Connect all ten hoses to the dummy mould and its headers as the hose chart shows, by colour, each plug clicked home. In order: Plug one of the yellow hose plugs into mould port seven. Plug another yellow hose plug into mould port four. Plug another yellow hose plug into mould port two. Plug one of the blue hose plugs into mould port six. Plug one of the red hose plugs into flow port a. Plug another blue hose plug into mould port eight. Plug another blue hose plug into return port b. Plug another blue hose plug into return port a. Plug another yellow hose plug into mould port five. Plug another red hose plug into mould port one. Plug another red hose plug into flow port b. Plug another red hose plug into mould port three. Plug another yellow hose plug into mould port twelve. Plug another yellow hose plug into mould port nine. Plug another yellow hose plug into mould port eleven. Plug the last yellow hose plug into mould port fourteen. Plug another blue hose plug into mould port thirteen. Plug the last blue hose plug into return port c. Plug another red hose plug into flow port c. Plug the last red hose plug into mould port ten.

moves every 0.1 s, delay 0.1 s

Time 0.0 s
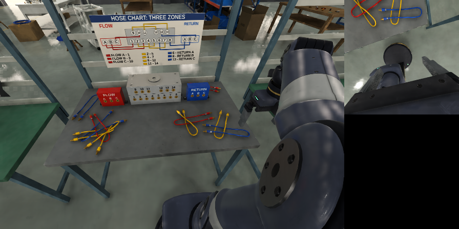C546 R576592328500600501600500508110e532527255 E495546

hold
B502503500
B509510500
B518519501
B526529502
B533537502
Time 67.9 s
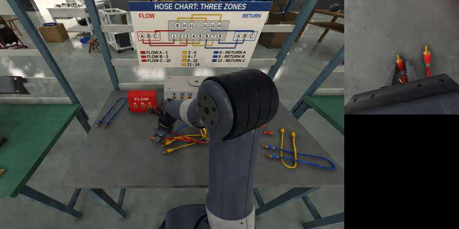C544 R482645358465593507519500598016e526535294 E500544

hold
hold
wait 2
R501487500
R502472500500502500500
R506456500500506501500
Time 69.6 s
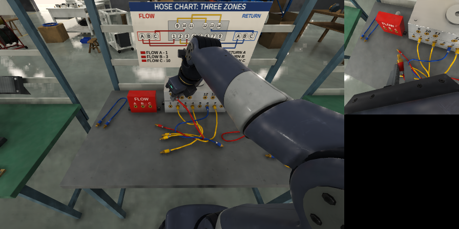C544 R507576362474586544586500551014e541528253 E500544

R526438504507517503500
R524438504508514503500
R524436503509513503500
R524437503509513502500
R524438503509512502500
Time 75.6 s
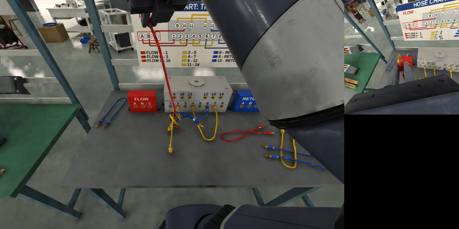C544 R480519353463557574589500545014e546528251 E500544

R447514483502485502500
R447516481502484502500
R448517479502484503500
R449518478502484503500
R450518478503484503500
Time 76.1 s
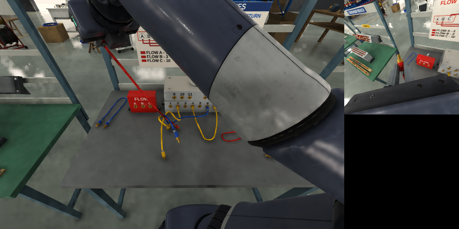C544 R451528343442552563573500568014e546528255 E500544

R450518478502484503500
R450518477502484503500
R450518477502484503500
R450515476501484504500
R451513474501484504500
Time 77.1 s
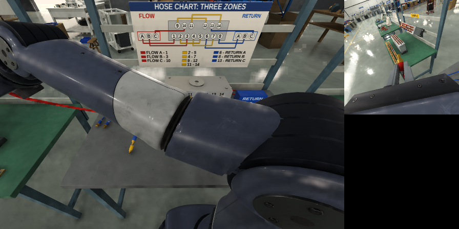C544 R396543315411540521523500597014e525529267 E500544

R452500468500484504500
R453500469500485504500
R458500471500486504500
R465501475500488503500
R474500482500491502500
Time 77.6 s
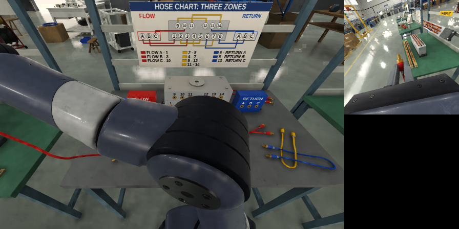C544 R372544300406535497497500600014e506535272 E500544

R482500487500493502500
R491499493
hold
hold
hold
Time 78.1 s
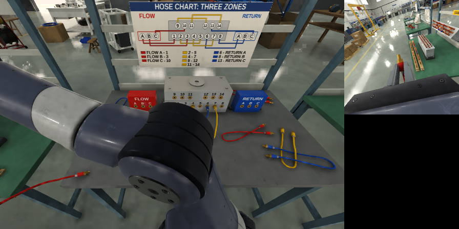C544 R366544296406533491491500600014e501537273 E500544

hold
hold
hold
hold
R501499500500500499500
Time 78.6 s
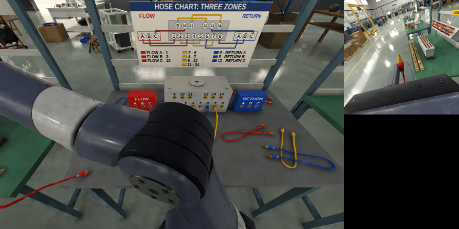C544 R366544296406533491491500600014e501537273 E500544

hold
hold
hold
hold
hold
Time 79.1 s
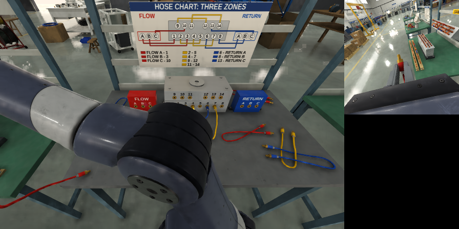C544 R366544296406534491491500600014e501538273 E500544

hold
hold
R511500510500505498500
R522500523501511496500
R534500536500518493500
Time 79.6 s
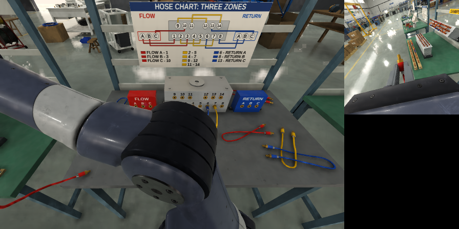C544 R371544301407537499499500600014e504536273 E500544

R541501544499522491500
R546501548499524490500
R548502550498525490500
R549501550497526490500
R549502550496526490500
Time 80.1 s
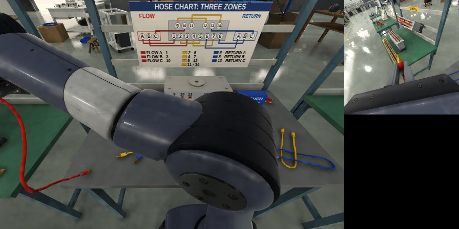C544 R394545326422553534540501591014e516532271 E500544

R549506549495526490500
R548513548494527491500
R545523545494526492500
R540533541494524493500
R535543536493523493500
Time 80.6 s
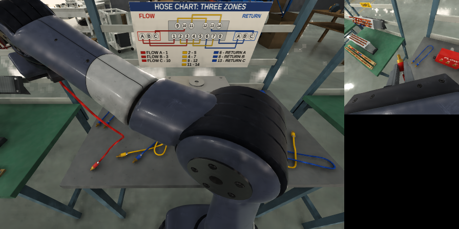C544 R418555350453568557577500564014e517532273 E500544

R529549532493521494500
R527552530493521495500
R527552529492520497500
R527551527492519497500
R526550527493519497500
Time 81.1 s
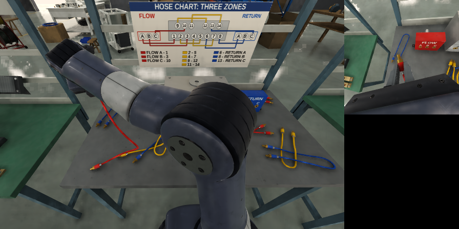C544 R432583367481579558595500530014e511535281 E500544

R524551527493517498500
R523551528493515499500
R520550528495512499500
R517550528496509499500
R515550529496506500500
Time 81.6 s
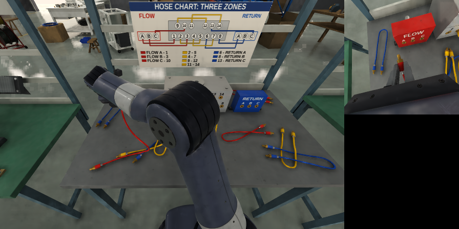C544 R444614384498586551600499504015e504542294 E500544

R511548529497504500500
R507542526499503500500
R504534521
R503525517
R502517513
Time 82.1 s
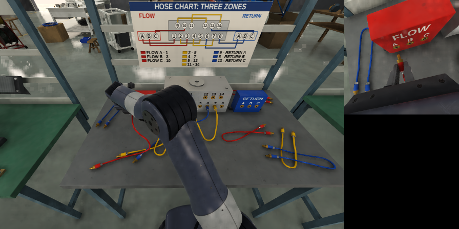C544 R447633396500587549600499500015e499552306 E500544

R501508506
hold
hold
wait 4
R500498499
hold
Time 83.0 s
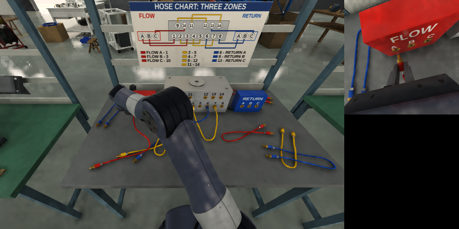C544 R447635397500587549600500500015e499553307 E500544

hold
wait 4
R500500501497500501500
R499501503494500501500
R500501505
R500500506
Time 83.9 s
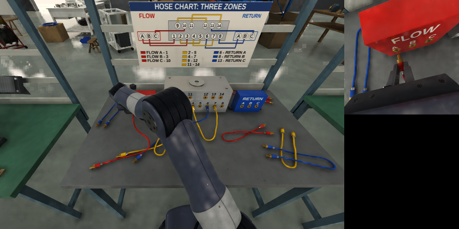C544 R447635398500589545600500500015e498555310 E500544

R500499507
R501499508
R501499508
R501499507
R501500506
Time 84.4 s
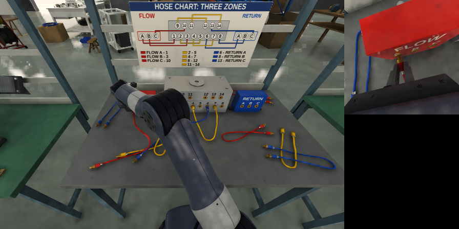C544 R446635403500590544600500500015e497558313 E500544

hold
hold
R501500505
R501500509
R501500512
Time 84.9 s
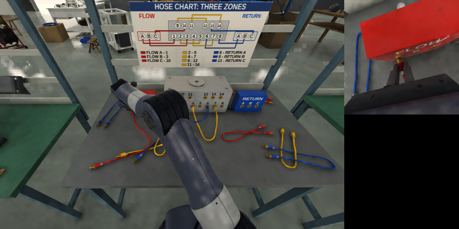C544 R446635404500590544600500500015e497559314 E500544

R501500514
R501500512
hold
R501500506
R501500501
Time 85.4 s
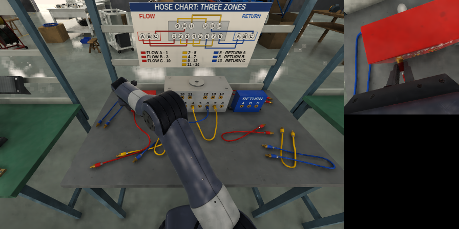C544 R446635405500590543600500500014e497560315 E500544

R501500499
R502500499
R502500499
hold
hold
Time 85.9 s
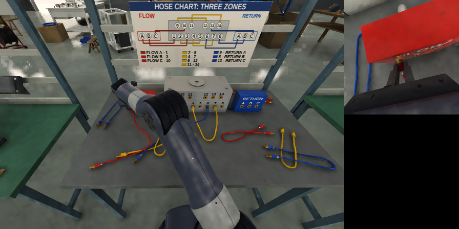C544 R446635404499589545600501501014e497559313 E500544

hold
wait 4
R501500498499500500511
hold
hold
R501498499
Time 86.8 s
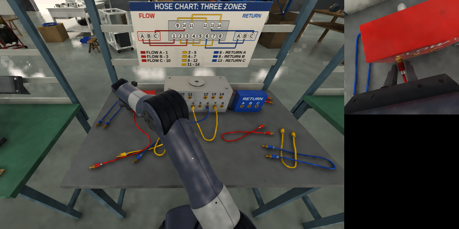C544 R447636404499590544600500501025e497559314 E500544

R502492497
R504481493501499500500
R515474487501496500506
R533474480500492500500
R548480476500489500500
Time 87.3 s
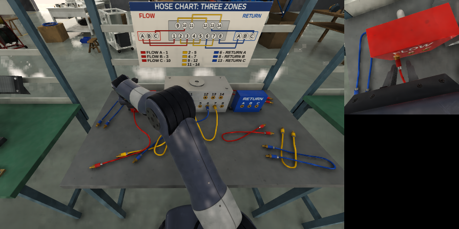C544 R454627399497589545600500507031e504550307 E500544

R554490475500488500500
R557497475500487500500
R557499476500486500500
R557499476500486500500
R557500476500486500500
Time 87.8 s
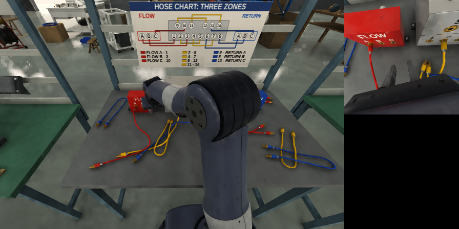C544 R483624387485589544595500531031e524535291 E500544

R557500476500486500500
R557500476500486500500
R557499476500486500500
R556500476500486500500
R556500476500486500500
